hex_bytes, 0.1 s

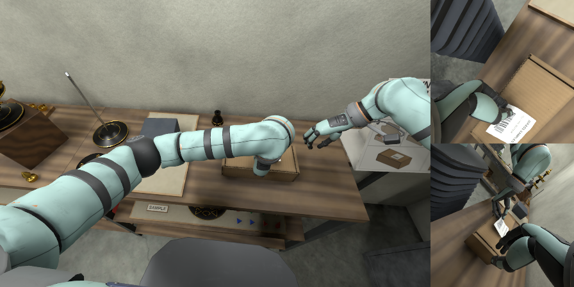R 292 444 316, 0 100 0, -99 0 11, 14, tips 12 26 104, 18 52 105, 4 53 105. L 133 489 298, 21 66 72, 5 -74 67, 0, tips 15 -33 104, 18 -41 105, 5 -40 105. Base. Head 6 50. Camera 576, -1 81 59, 100 1 0

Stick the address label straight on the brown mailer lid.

800800800800800800D3E8008008008008008008008008007F87FE7FE800800800FFF800800800800800800800800800800800800800800
